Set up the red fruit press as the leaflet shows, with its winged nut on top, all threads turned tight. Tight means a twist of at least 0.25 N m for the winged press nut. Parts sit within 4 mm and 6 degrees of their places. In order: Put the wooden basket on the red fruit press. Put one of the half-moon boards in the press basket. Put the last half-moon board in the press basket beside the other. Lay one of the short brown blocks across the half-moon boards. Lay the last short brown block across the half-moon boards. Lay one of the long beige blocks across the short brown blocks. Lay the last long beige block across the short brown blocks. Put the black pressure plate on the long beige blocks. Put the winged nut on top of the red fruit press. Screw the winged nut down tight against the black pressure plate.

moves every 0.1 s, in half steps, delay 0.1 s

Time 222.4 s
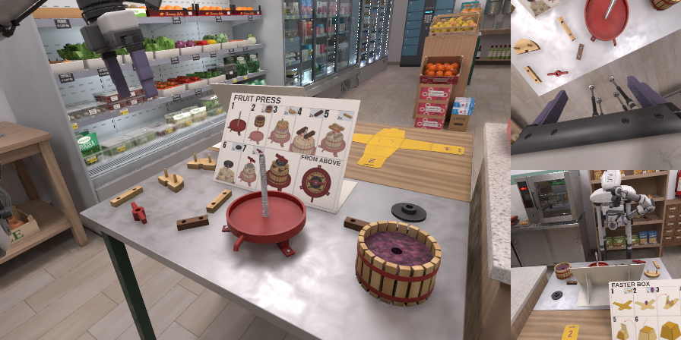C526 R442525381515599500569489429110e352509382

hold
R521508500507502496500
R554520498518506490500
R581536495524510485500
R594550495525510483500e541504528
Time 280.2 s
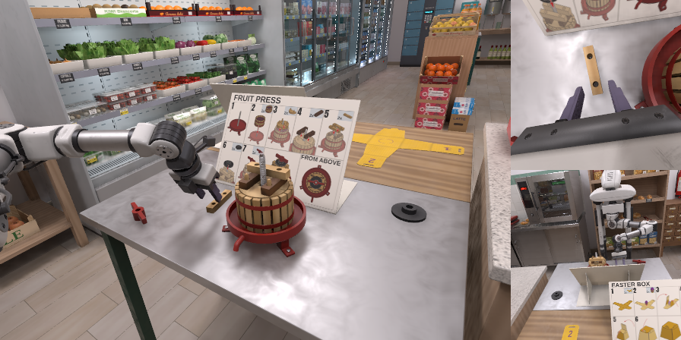C526 R459604419521588542590500456045e356550397

hold
hold
R502520509
R505540517503498500500
R506544519
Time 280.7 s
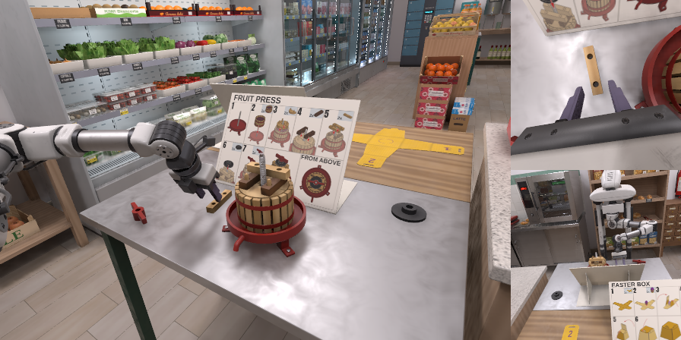C526 R460605420521588542590500456045e356551397

R505530512500500500464
R502516506
R501510502
R501504502
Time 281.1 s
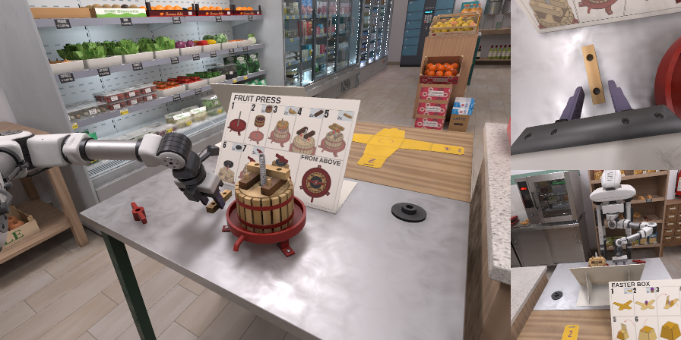C526 R460612423520588543590500456040e358554397

hold
hold
hold
hold
R503470497500504500500
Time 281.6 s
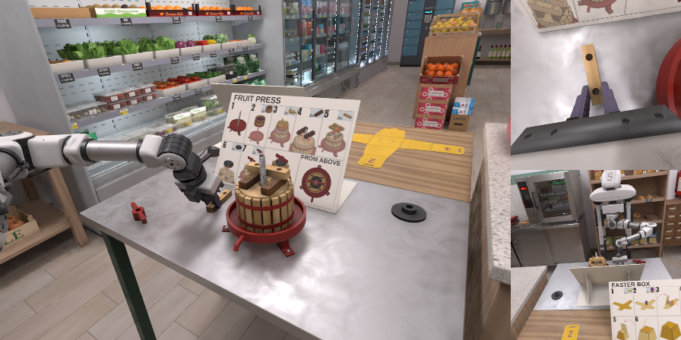C526 R461612423520588543590500456021e358555397

R506440495500512500500
R512408487500532500500
R521394479500550500500
R527384473500560500500
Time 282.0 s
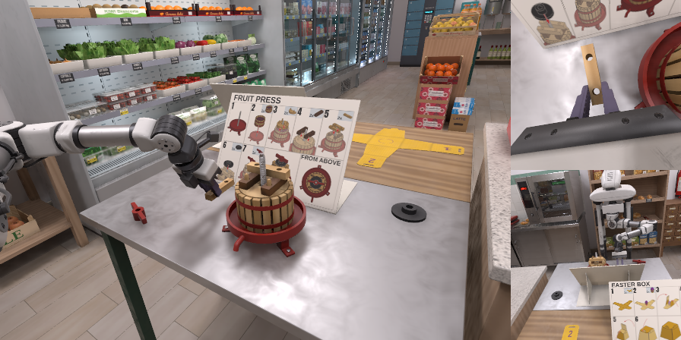C526 R463598421527588539582500443021e356549397

R533386468500564500500
R537390460500564500500
R540396449500564500500
R544402438500564500500
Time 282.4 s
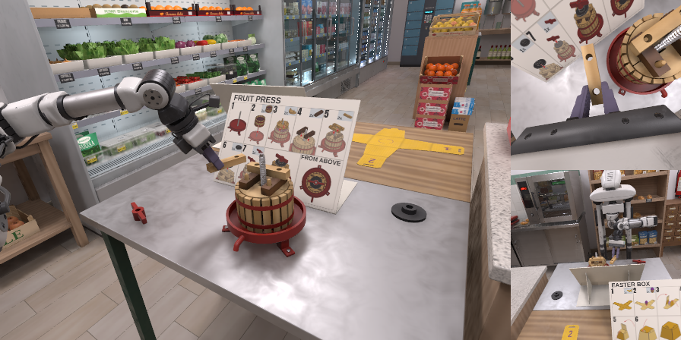C526 R469575413541588524550500413021e355539396

R549410428500564500500e545486521
R552420423500564500500e558492527
R550432424500564500500
R544462438500562500500
